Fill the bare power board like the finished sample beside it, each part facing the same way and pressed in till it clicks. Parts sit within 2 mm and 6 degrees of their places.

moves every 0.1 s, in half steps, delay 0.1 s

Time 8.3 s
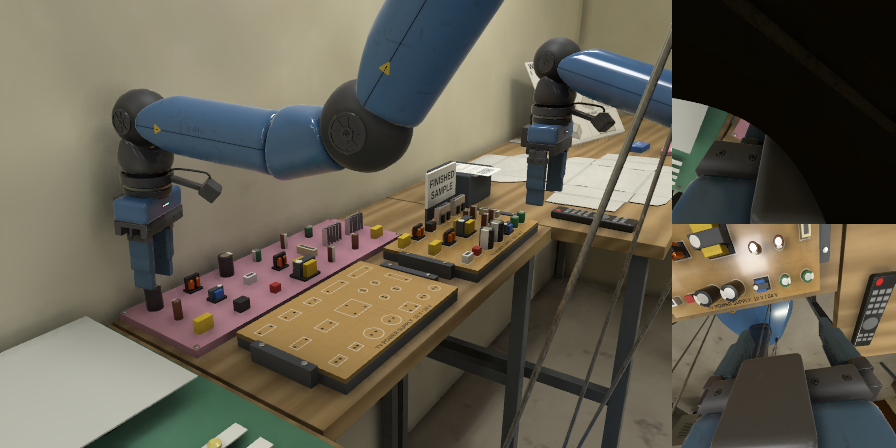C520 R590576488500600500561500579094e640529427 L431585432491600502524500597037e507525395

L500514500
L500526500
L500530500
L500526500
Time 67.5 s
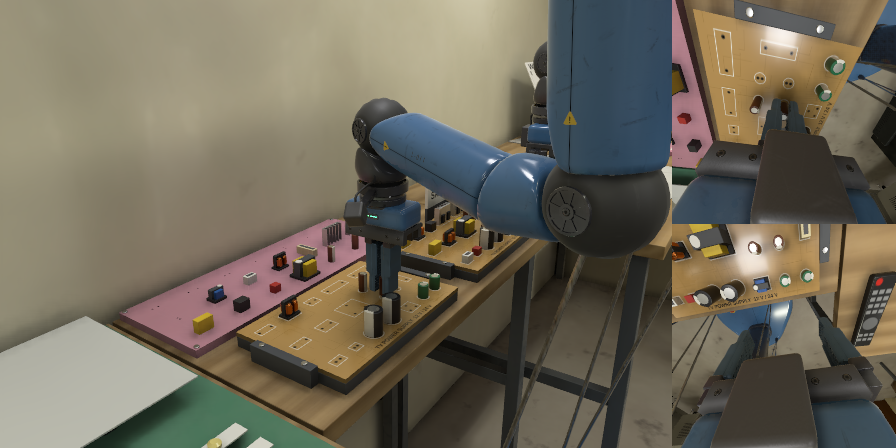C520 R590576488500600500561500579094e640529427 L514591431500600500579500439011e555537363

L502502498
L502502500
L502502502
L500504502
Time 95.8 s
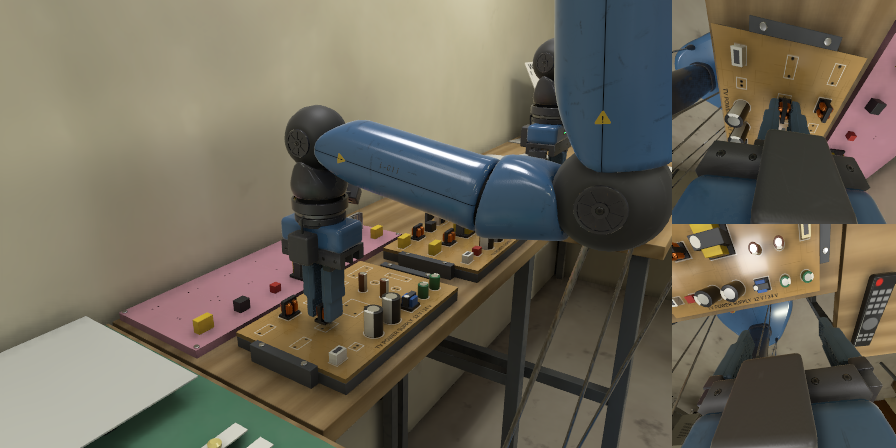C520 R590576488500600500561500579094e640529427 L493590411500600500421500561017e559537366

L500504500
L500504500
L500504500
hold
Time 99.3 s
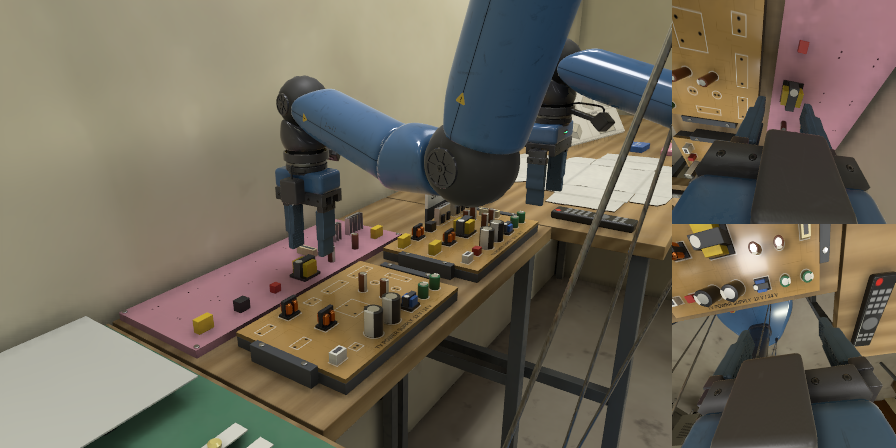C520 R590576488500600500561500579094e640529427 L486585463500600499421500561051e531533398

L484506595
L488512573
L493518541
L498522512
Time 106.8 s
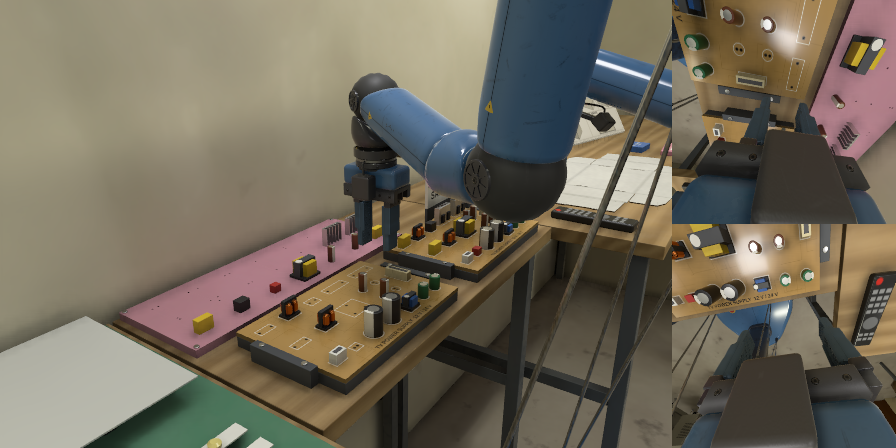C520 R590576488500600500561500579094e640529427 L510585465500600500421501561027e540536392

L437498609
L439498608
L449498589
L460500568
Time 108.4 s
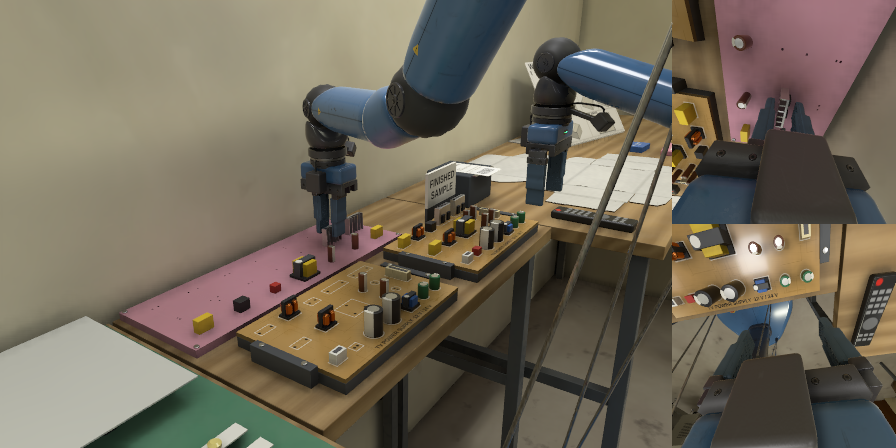C520 R590576488500600500561500579094e640529427 L494592493500600500421500561027e526521421

hold
L500500500
L500498500500500500486
hold
L500500500
hold
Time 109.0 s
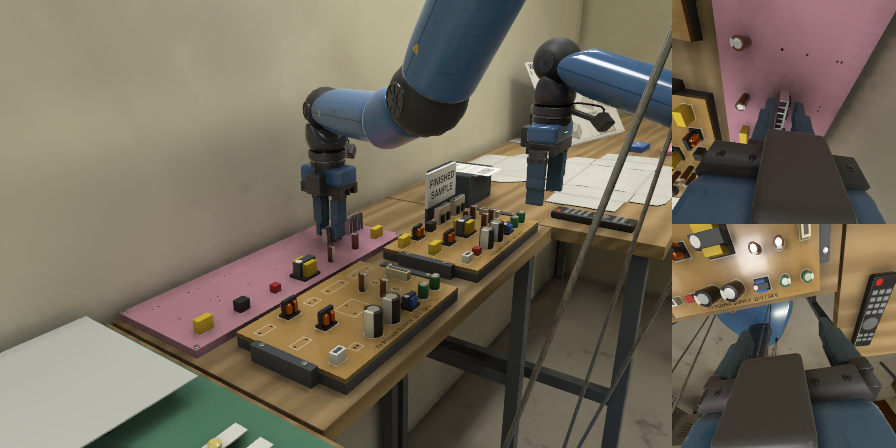C520 R590576488500600500561500579094e640529427 L494593493500600500421500561027e526521421

hold
hold
L500498500500500500496
L500498500500500500496
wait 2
L500486500500504500500
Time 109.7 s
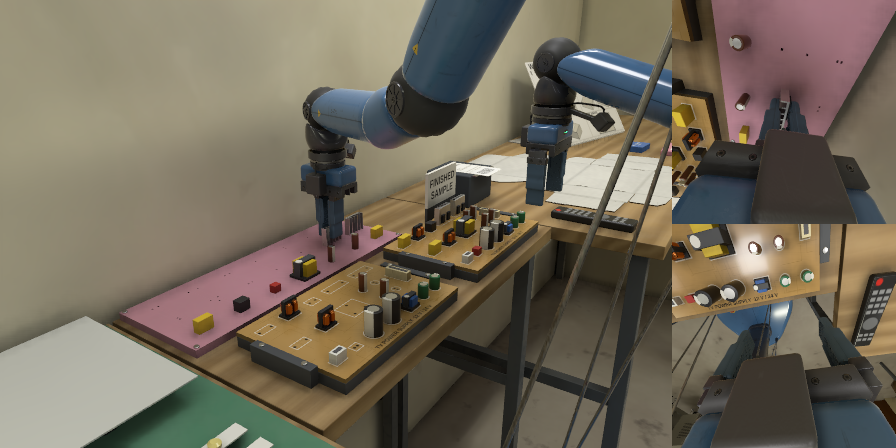C520 R590576488500600500561500579094e640529427 L494593493500600500421500561015e526521421

L501470496500512500490
L501454480500540500500
L502446464500572500500
L502454450500592500500
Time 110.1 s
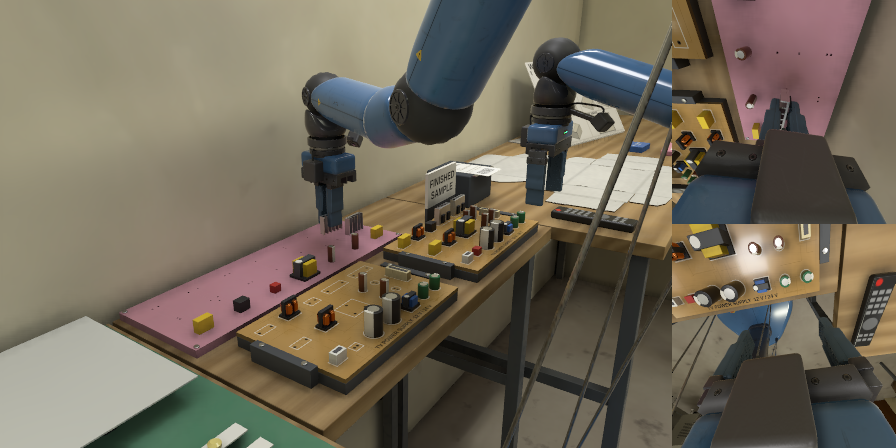C520 R590576489500600500561500579094e640529427 L494583489500600501443499582015e528525417

L502468438498602500500
L503484432498606500500
L503496434498608500500
L503502434498606500500
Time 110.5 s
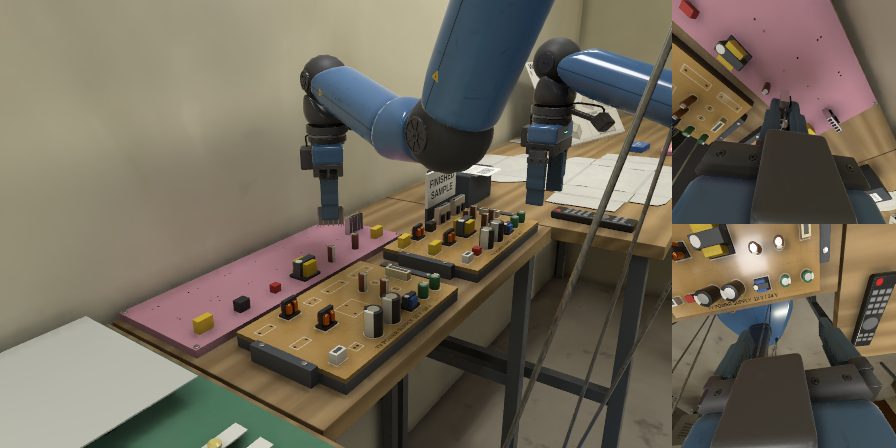C520 R590576488500600500561500579094e640529427 L494579475500600500520500598015e532531405

L503502434500606500500
L503500434500606500500
L503500434498606500500
L503500434498608500500
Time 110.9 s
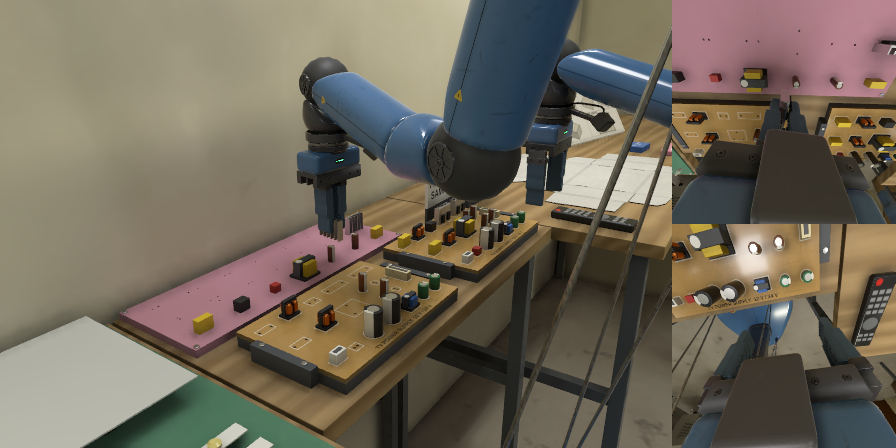C520 R590576488500600500561500579094e640529427 L495579460500600500585500552015e536535393

L503500436500606500500
L503502436500606500500
L502508438500606502500
L503522448500596502500
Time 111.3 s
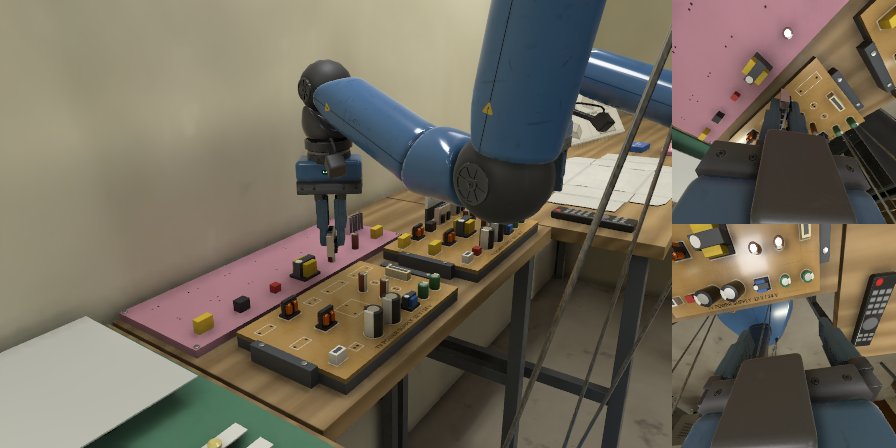C520 R590576488500600500561500579094e640529427 L496580446500600500596500473015e542538382

L502534462500578500500
L499536480500546500500
L499532496500518500500
L500522500
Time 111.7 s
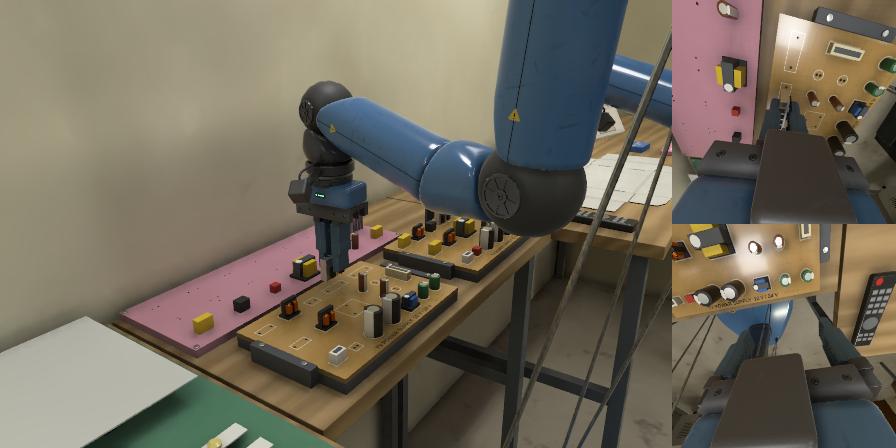C520 R590576488500600500561500579094e640529427 L496587440500600500579500439015e545538378

L502510500
L500504500
L500502500
L500502500
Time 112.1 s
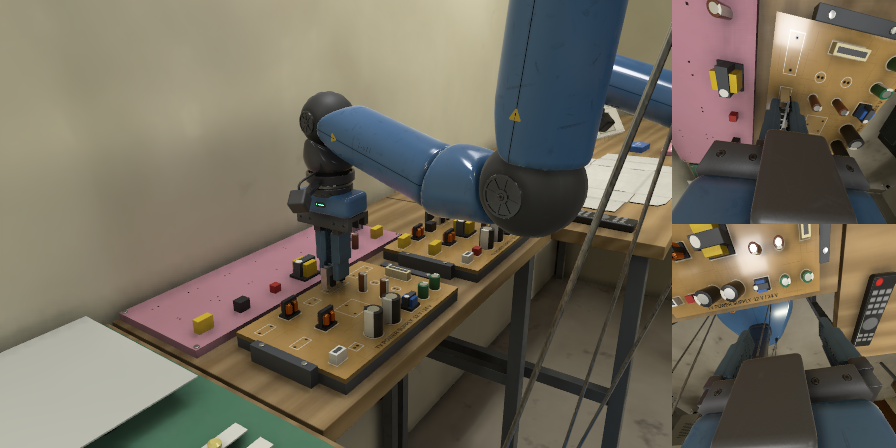C520 R590576488500600500561500579094e640529427 L496589440500600500579500439015e545538378

L500504500
hold
hold
hold
L500508500
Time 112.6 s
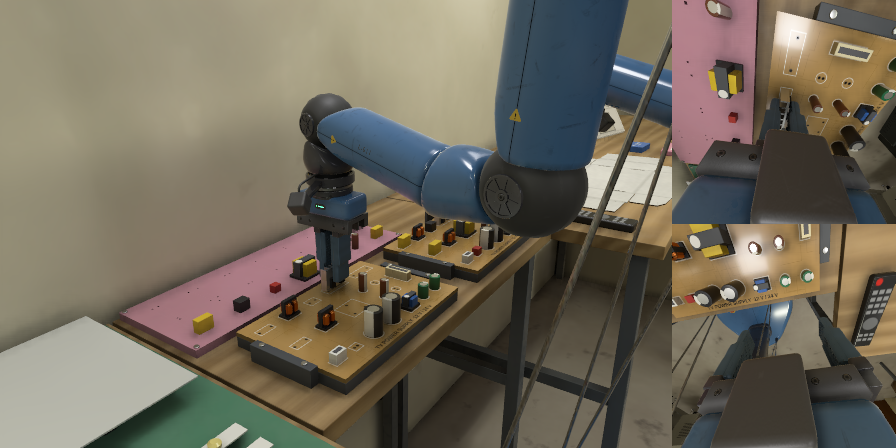C520 R590576488500600500561500579094e640529427 L496590440500600500579500439015e545538378

L500516500
L500518500
L500522500
hold
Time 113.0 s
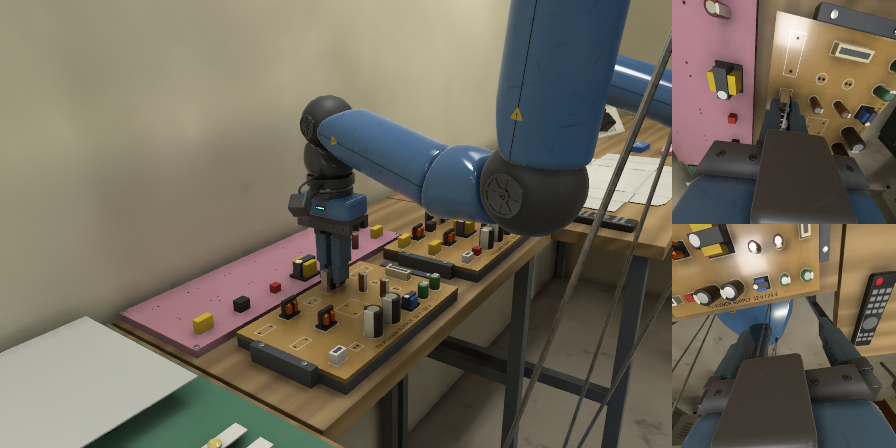C520 R591576488500600500561500579094e640529427 L496590440500600500579500439015e545538378

hold
hold
L500514500
L500508500
L500502500500500500500
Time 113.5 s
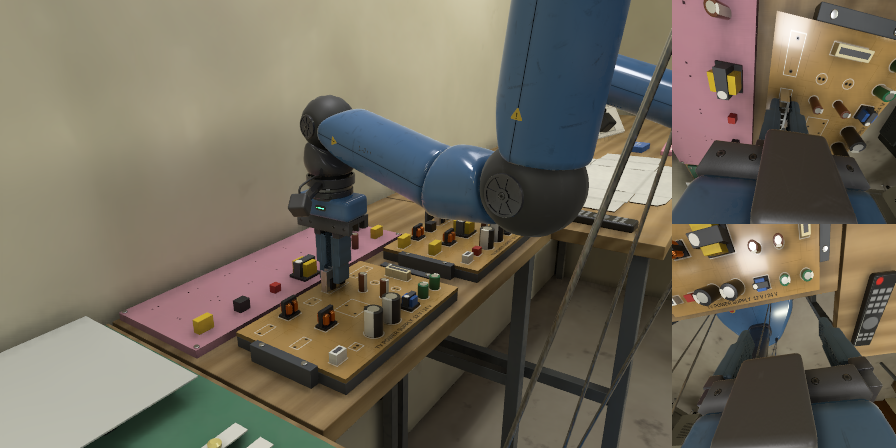C520 R591576488500600500561500579094e640529427 L496590440500600500579500439015e545538378

L500498500500500500510
L500498500500500500508
hold
hold
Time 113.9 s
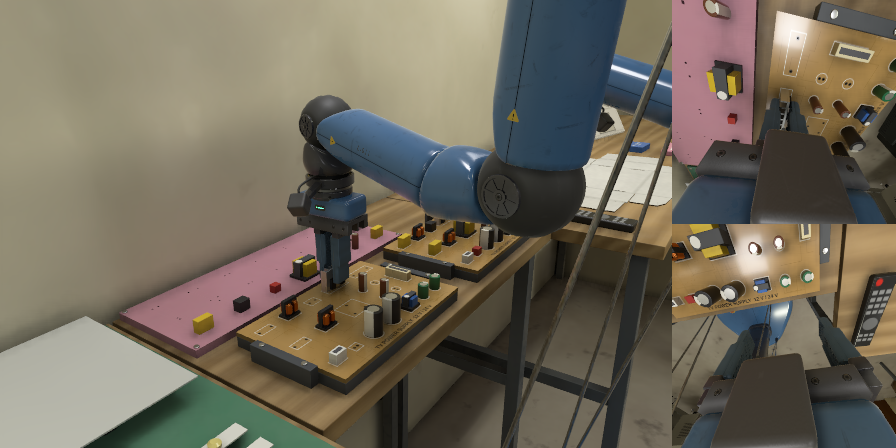C520 R590576488500600500561500579094e640529427 L496590440501600499579499439015e545538378

hold
hold
L500498500500500500504
L500486500
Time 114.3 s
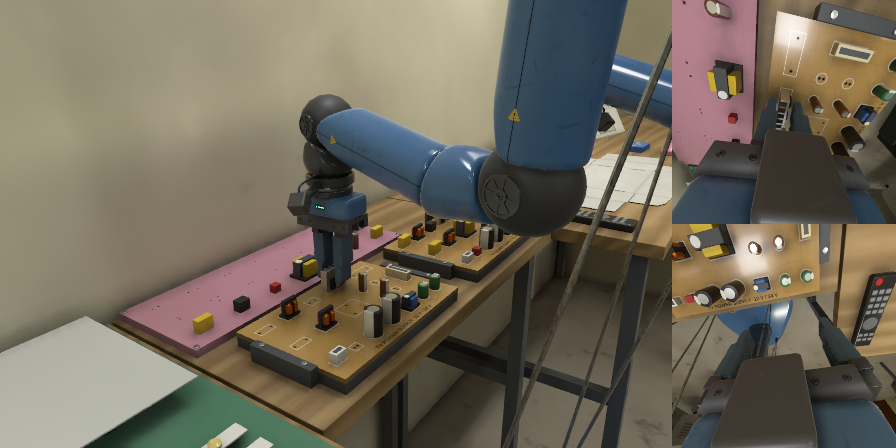C520 R590576488500600500561500579094e640529427 L496590440500600500579499439023e545538378

L502472500
L502462512
L503460529
L508472564
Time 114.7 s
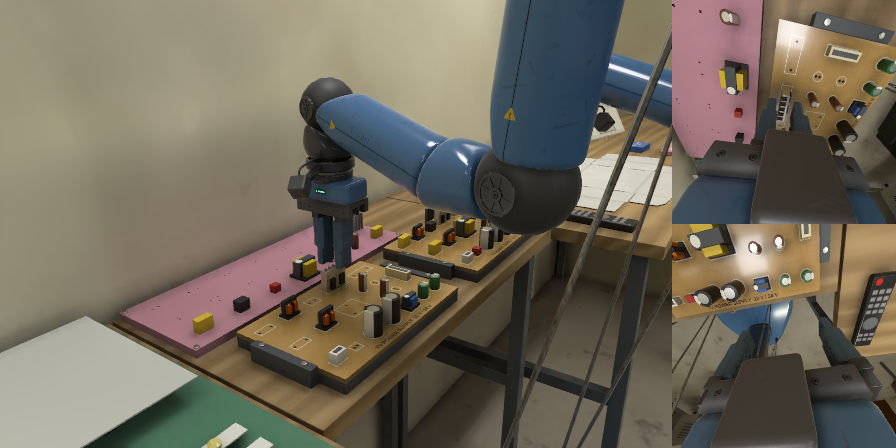C520 R590576488500600500561500579094e640529427 L496582443500600500579500439027e543538381

L512488599
L515496618
L518498625
L518498625
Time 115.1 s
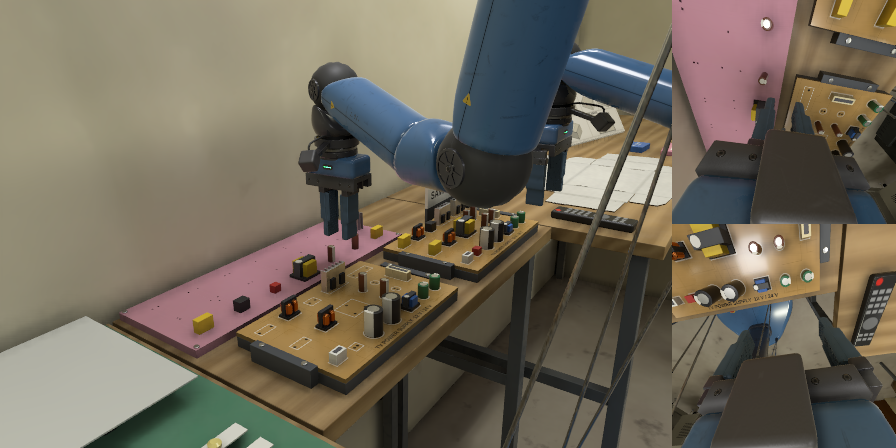C520 R590576488500600500561500579094e640529427 L499581468500600499579499439027e536534398

L516498624502500500500
L515500626
L516502622
L513506604
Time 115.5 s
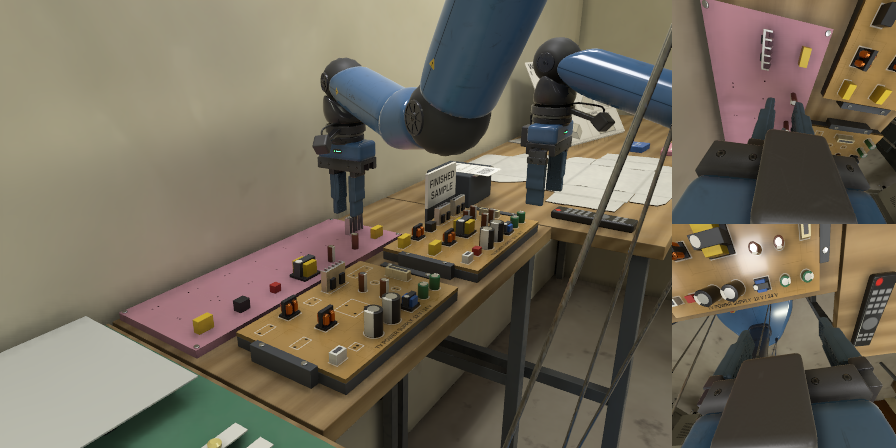C520 R590576488500600500561500579094e640529427 L503581496500600499579499439027e531523421

L509512579
L505518543
L502520514
L500514502
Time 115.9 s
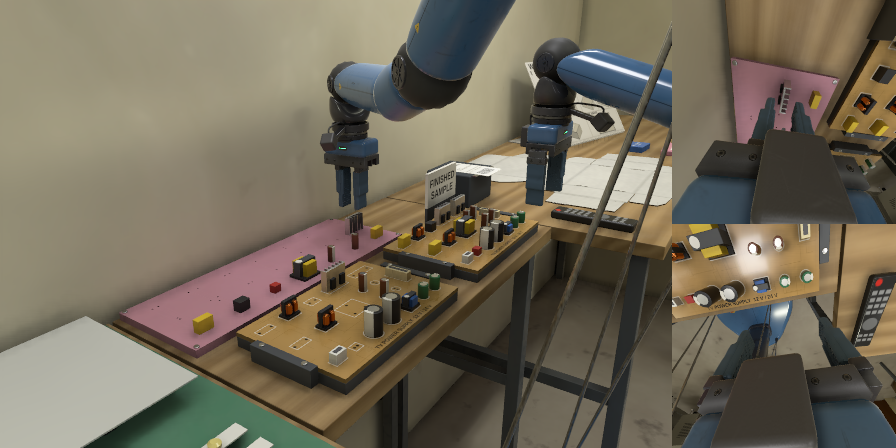C520 R590576489500600500561500579094e640529427 L505585507500600499579499439027e529514432

hold
hold
hold
hold
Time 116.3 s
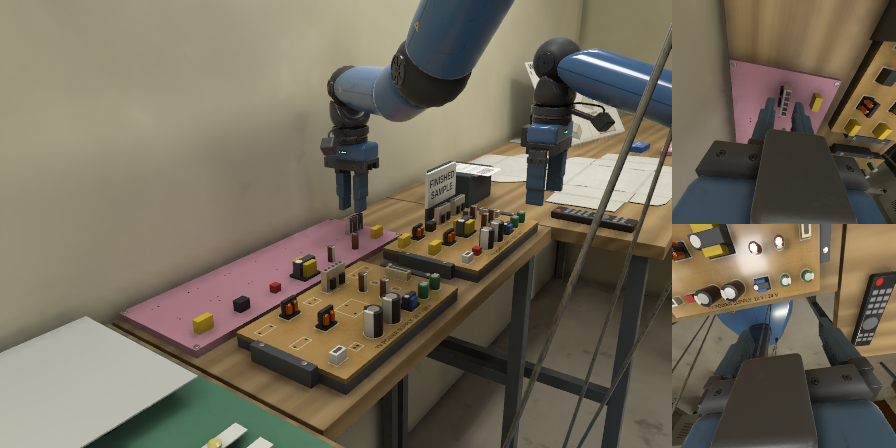C520 R590576488500600500561500579094e640529427 L504585507500600500579500439027e529514432

hold
L500514498
L500528498
L500532500
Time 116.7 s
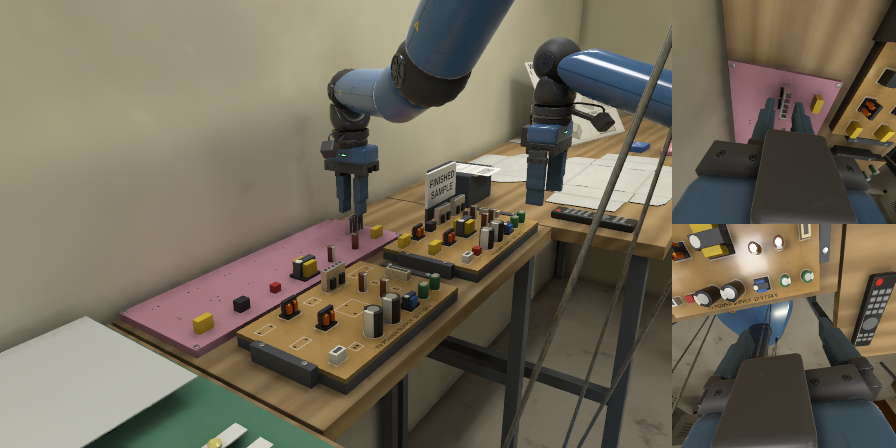C520 R590576488500600500561500579094e640529427 L504588507500600500579500439027e529514433

L500528500
L500518500
L500508500
hold
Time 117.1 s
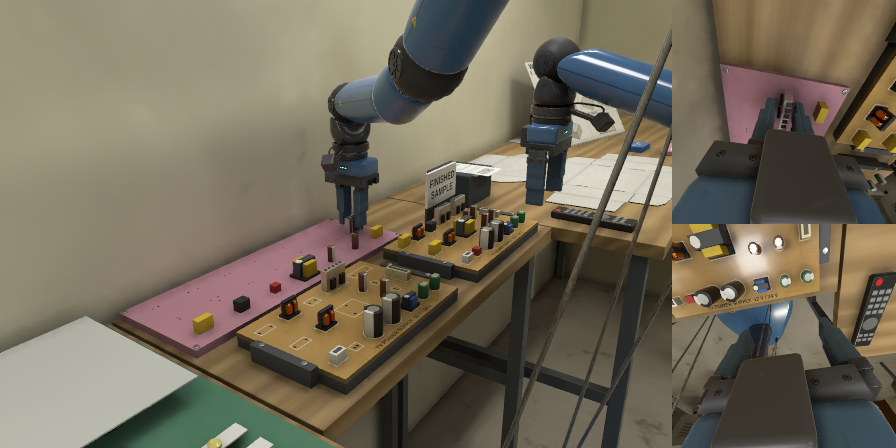C520 R590576488500600500561500579094e640529427 L504593507500600500579500439027e528512434

hold
L500500500500500500486
L500500500
hold
hold
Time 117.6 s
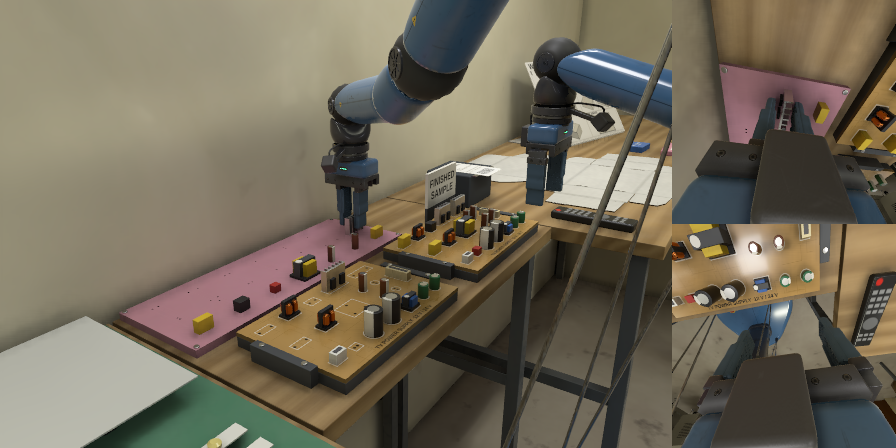C520 R590576488500600500561500579094e640529427 L504593507500600500579500439015e528512434

L500500500500500500496
hold
L500498500500500500496
hold
L500500500
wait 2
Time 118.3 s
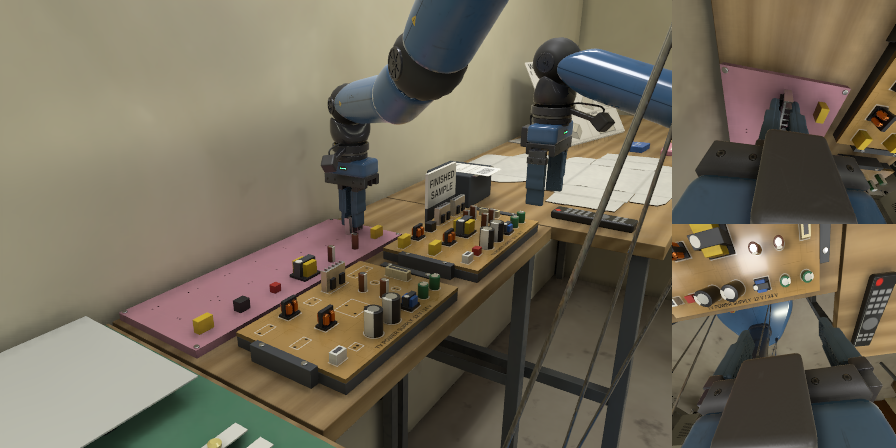C520 R590576488500600500561500579094e640529427 L504593507500600500579500439015e528512434

L500484498500498500500
L501468496500488500490
L501456480500458500500
L502448464500428500500
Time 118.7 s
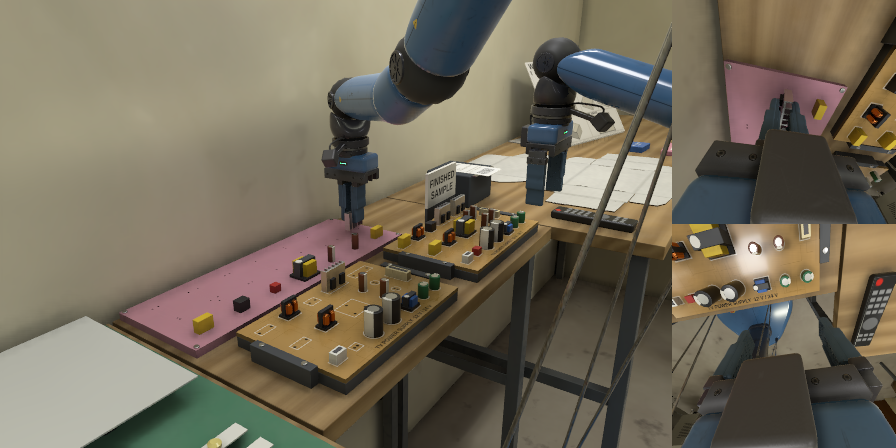C520 R590576488500600500561500579094e640529427 L504588506500600500584500446015e529516430

L501456447500408500500
L501468435498398500500
L501484431498394500500
L501496431498392500500
